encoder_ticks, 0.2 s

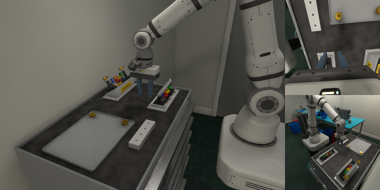R joints -8 12 116 0 53 -80, 492 55 93, 0 -1 -100, 100 -4 0, 35. Torso joints 517. Base. Camera 207 726 457, 36 -81 -46, -92 -40 -2
1963,2182,3363,2042,2648,1136,35,517,0,0,2048

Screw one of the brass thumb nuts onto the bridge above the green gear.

1902,2227,3330,2047,2633,1194,35,517,0,0,2048
